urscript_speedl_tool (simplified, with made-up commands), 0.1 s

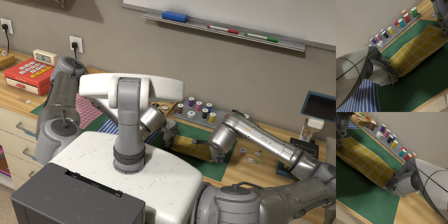R 242 821 902, 2 100 7, 31 -7 95, 0, tips 18 48 134, 26 56 136, 4 51 135, -12 51 131. L 63 823 981, 4 100 6, -49 7 -87, 0, tips 17 -41 136, 25 -54 136, 5 -51 135, -11 -51 132. Base. Camera 851, 4 56 83, 100 -7 0

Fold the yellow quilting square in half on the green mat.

right: speedl(in_tool([-0.001, -0.011, -0.005, 0.00, 0.00, 0.00]), a=5)
right: rq_move(255)
right: set_thumb([-0.030, -0.240, 0.090])
right: set_index([0.030, 0.160, 0.050])
right: set_middle([0.000, 0.160, 0.040])
right: set_ring([0.000, 0.100, 0.010])
left: speedl(in_tool([-0.011, 0.005, 0.000, -0.12, -0.06, 0.01]), a=5)
left: rq_move(255)
left: set_thumb([-0.040, 0.220, 0.090])
left: set_index([0.030, -0.180, 0.060])
left: set_middle([0.000, -0.160, 0.040])
left: set_ring([0.000, -0.060, 0.000])
set_base([0.000, 0.000, 0.00])
